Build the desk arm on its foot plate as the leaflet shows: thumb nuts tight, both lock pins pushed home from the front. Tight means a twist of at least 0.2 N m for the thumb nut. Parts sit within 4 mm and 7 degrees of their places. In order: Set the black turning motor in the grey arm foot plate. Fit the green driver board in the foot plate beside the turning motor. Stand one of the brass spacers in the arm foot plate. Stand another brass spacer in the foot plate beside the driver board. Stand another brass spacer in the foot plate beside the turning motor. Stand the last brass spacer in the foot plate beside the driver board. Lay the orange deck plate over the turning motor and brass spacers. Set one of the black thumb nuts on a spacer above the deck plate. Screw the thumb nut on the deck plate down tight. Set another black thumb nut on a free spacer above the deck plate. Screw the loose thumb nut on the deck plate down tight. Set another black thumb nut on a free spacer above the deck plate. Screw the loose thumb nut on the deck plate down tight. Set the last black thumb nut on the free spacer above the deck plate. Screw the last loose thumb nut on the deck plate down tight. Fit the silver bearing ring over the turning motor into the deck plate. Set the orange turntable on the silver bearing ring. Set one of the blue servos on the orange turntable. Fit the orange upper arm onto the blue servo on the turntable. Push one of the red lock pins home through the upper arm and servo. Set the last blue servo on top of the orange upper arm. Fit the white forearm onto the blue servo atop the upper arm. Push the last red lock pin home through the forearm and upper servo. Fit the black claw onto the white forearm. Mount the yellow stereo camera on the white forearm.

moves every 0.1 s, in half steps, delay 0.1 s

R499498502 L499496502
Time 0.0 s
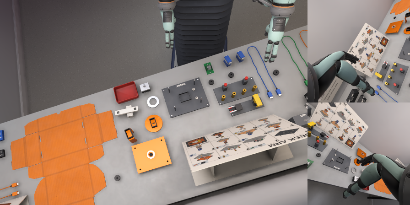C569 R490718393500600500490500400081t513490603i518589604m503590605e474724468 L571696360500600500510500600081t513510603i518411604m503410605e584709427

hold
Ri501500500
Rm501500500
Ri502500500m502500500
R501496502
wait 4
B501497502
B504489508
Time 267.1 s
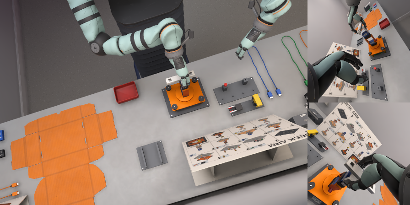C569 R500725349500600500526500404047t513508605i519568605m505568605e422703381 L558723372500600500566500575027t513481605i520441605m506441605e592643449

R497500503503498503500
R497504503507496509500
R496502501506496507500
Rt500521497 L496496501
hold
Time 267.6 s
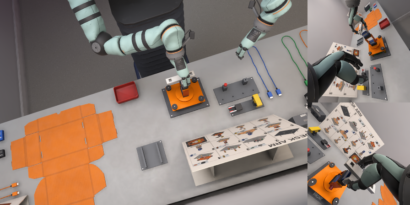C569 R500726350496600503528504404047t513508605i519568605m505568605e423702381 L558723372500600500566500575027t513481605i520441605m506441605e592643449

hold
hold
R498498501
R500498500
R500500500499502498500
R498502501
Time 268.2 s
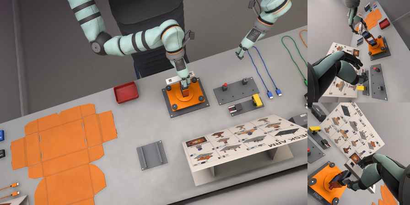C569 R500727349496600504529505404047t513508605i519568605m505568605e423702380 L558723372500600500566500575027t513481605i520441605m506441605e592643449

R496502501500500500500
R496502501
R498502501
R498502499
hold
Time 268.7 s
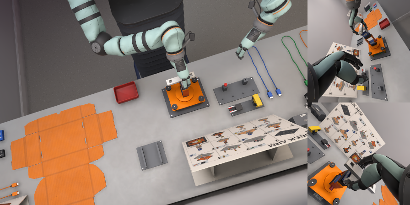C569 R500728349496600504528504404047t513508605i519568605m505568605e423702381 L558723372500600500566500575027t513481605i520441605m506441605e592643449

R498500501
R497502503
R497504503
R497504505495500497500
R495504505491500496500
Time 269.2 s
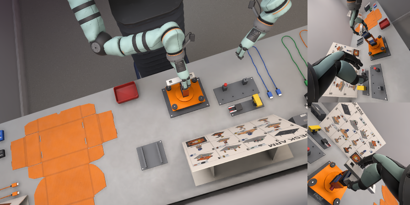C569 R500729349496600504528505404047t513508605i519567605m505567605e423702381 L558723372500600500566500575027t513481605i520441605m506441605e592643449

R495506505
R497508503498500501500
R499508502
R498506501
R498502501
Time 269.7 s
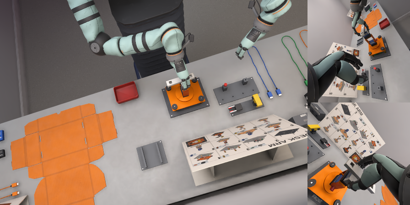C569 R500732350497600499528500404047t513508605i519567605m505567605e421704381 L558723372500600500566500575027t513481605i520441605m506441605e592643449

hold
hold
Rt500516498i500492499m500491498 L489518491499504498500t500498500i500502500m499501500
Rt500506500i500497500m500497500 L480544481499508498500t500495499i499501500m499503499
Rt500499500i500501500m500501500 L469570469500514500500t500499500i500501500m500501500e486554444
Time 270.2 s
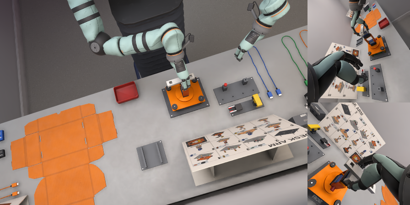C569 R500732350497600499528500404048t512507604i520567605m505567605e421704381 L557727371500600500568500573026t513480605i520442605m505441605e592645447

Rt500499500i500502500 L460590459500518500500e477574432
Rt500499500i500502500m500502500 L457598456500520500500e467588432
Rt500498500i500502500m500502500 L458594460499518498500
Rt500496500i500506500m500507500 L467572472498514499500
Rm500506500 L477546484498510499500
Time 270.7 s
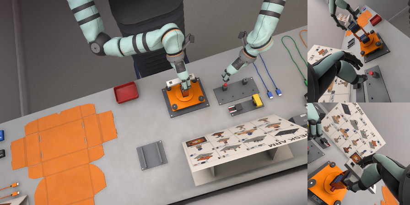C569 R500733349497600499528500404054t512504604i520570605m505570606e421704381 L547752360500600501579500561024t513479604i520442605m506442605e585665431

Rt500498500 L488522493
R499492502t500501500
R498474501
R492456500500498500500 L498496501
R468452496500486500500e468486476
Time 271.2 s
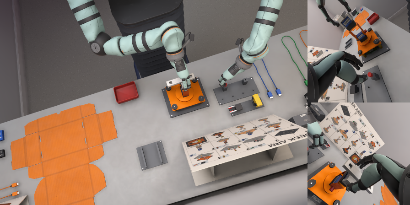C569 R500729350497600499528500404060t512503604i520575605m505575606e422704381 L545757358500600500581500559024t513479604i520442605m506442605e581672427

R439458490499474498500e427480460
R410474483501462498500e387482465
R389492481502452499500
R381498481502446499500
R381500481504446499500
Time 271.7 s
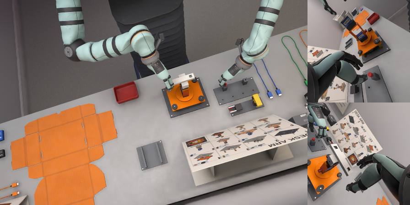C569 R478722346499600499558500419060t512503605i520575605m505575606e398700375 L545757358500600500581500559024t513479604i520442605m506442605e581672427

R383500481504446499500
R385500480502446499500
R386502479502450499500
R395500481502454499500e422458532
R419498485502464499500
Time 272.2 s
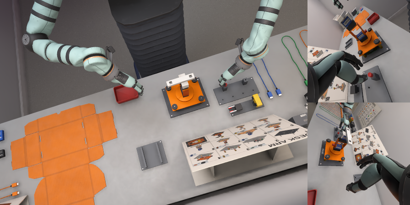C569 R447723340499600499590500457060t512503605i520575605m505575606e363688380 L545756358500600500581500559024t513479604i520442605m506442605e581672427

R447498490502476499500
R474498495
R492498500500498500500
hold
hold
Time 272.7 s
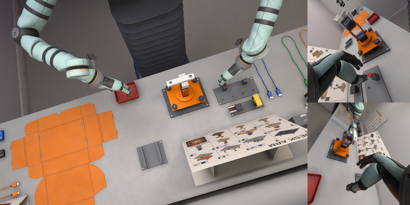C569 R437723338500600500596500471060t512503605i520575605m505575606e355683384 L545757358500600500581500559024t513479604i520442605m506442605e581672427

hold
hold
L499512504
L502528506
L501534504
L499534502t500497500i500502500m500503500
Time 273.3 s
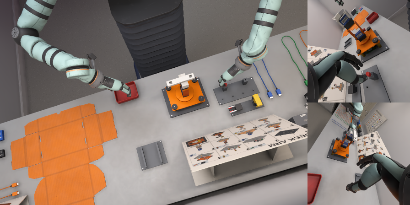C569 R437723338500600500596500471060t512503605i520575605m505575606e355683384 L545760358500600501581500559024t513479604i520442605m506442605e580674428

L499526502t500495500i500504500m500505500
L501518502i500504500m500506500
Lt500496500i500504500m500506500
Lt500496500i500504500m500506500
Lt500496500i500504500m500506500
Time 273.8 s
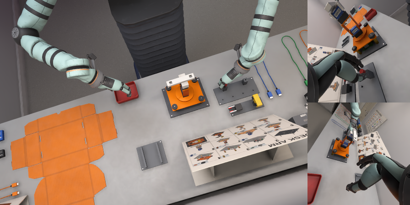C569 R437723338500600500596500471060t512503605i520575605m505575606e355683384 L545767358500600500581500559014t513474605i520446605m506448606e578680427

Lt500495500i500505500m500506500
Lt500501500i500505500m500500499
Li500505500
Lt500495499i499500500m499504499
L499498502t501489497i499501499m499506498
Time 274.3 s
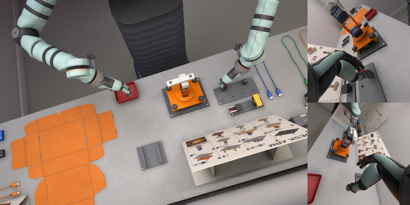C569 R437723338500600500596500471060t512503605i520575605m505575606e355683384 L545767358500600500581500559009t513474605i521452606m506452605e578680427

L499484502t501491498i499500499m500505499
L501462502t500492498i499502499m500505498e514470498
L497438503498502499500i499503499e523450500
L491420507495504497500t500492498m499506498e526436503
L484430509492506492500t500491497m499506497e519440501
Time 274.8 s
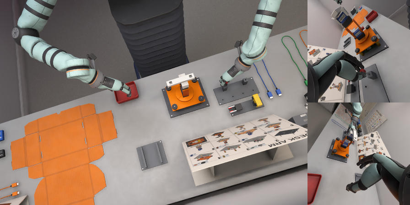C569 R438723338500600500596500471060t512503605i520575605m505575606e355683384 L545759358501600499581500558007t513471605i520451605m506453606e581673428

L472460512486510485500t500490497i500504499e508450490
L465480516482512480500m500506497e497448474
L463484516482514478500e491450469
L456486522480518479500i499505498e501484498
L449488525477520477500e510538528
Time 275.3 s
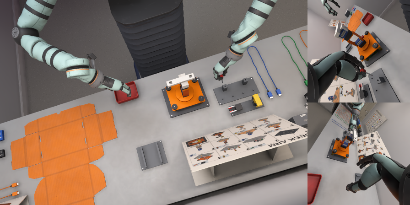C569 R437723338500600500596500471060t512503605i520575605m505575606e355683384 L538749361515598485586495551006t513471605i521451606m505454606e583657424

L450486522472520474500e508560537
L449484525466522468500e500564531
L440482529460526461500e491568521
L431482529455528458500e480572512
L429482528455530458500
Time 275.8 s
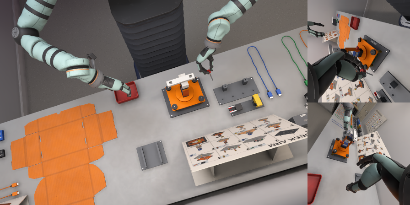C569 R438723338500600500596500471060t512503605i520575605m505575606e355683384 L524745367534582453592481534006t513471605i521451605m505454605e584672432

L427484530457530458500
L430486532457528456500
L432484531455528456500
L432484531457530458500
L437486528460528459500
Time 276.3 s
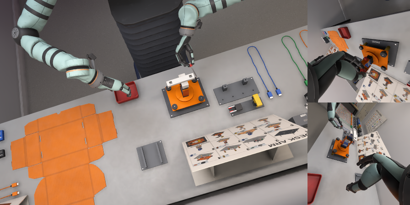C569 R437723338500600500596500471060t512503605i520575605m505575606e355683384 L505739373541537417587456522006t513471605i521451605m505454605e574691432

L445488517463526463500t499492498i499504499m500505498e459532480
L465492499472518473500t498494498i499503499m500504498e472510474
L489494476486510485500
L501496475495504495500t499493498
hold
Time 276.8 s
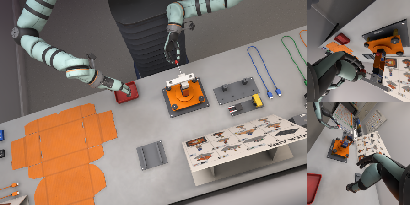C569 R437723338500600500596500471060t512503605i520575605m505575606e355683384 L492736374528501404575438522006t513472605i520452605m506454606e565697427

hold
hold
Lt500492498
Lm499505498
hold
